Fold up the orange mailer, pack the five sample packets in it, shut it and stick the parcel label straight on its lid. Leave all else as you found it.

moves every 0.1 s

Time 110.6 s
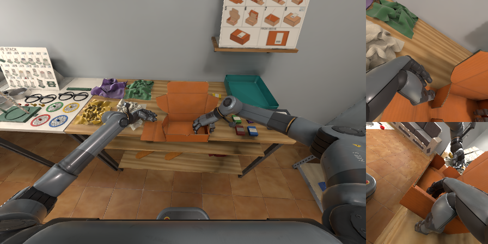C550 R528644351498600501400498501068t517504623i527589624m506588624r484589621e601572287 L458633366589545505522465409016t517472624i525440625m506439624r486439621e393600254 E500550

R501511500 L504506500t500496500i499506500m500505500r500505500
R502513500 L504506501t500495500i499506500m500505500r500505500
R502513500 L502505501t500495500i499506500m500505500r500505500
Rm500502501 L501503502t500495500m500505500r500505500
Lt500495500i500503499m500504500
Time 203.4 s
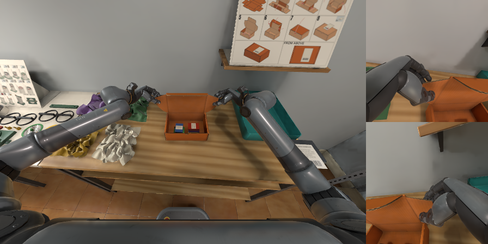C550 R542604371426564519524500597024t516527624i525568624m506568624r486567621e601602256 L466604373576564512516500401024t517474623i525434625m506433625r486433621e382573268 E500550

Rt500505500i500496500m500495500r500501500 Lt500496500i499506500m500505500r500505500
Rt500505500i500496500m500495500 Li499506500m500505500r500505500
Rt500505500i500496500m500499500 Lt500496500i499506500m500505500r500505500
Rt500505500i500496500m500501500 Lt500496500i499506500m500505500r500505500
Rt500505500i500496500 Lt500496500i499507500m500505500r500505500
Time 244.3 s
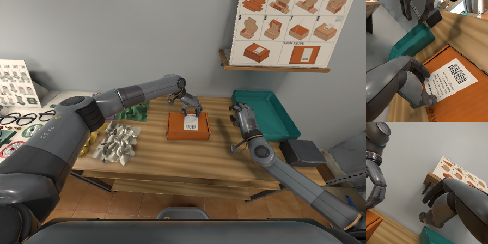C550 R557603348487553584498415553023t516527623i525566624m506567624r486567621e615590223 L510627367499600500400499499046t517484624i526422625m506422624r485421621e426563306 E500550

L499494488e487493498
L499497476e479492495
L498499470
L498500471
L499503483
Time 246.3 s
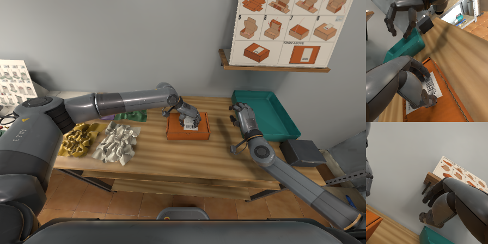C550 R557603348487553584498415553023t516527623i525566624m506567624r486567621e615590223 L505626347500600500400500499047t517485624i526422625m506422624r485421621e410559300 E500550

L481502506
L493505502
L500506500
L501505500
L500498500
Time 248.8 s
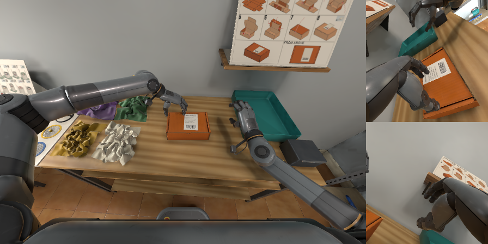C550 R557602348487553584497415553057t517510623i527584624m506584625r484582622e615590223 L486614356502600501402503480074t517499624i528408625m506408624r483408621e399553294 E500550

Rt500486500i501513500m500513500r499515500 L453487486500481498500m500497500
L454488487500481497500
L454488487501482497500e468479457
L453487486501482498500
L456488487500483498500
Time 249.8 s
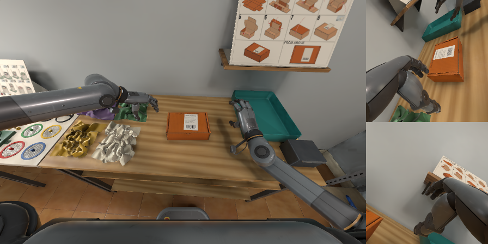C550 R557603347487553584498415553078t516499623i528594624m506594625r483594621e615590222 L456605347507600505419509442078t517501624i528407625m506406624r483406621e377539264 E500550

hold
R499499499 L499500499
R500500499
L500500500
hold
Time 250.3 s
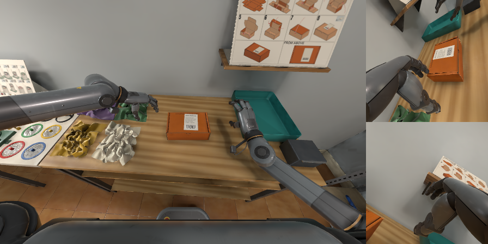C550 R557602347487553584498415553078t516499623i528594624m506594625r483594621e615590222 L456605347507600505419509443078t517501624i528407625m506406624r483406621e377539264 E500550

hold
hold
hold
hold
hold
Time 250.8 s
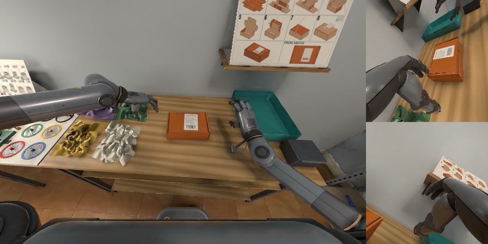C550 R557602347487553584498415553078t516499623i528594624m506594625r483594621e615590222 L456605347507600505419509443078t517501624i528407625m506406624r483406621e377539264 E500550

done
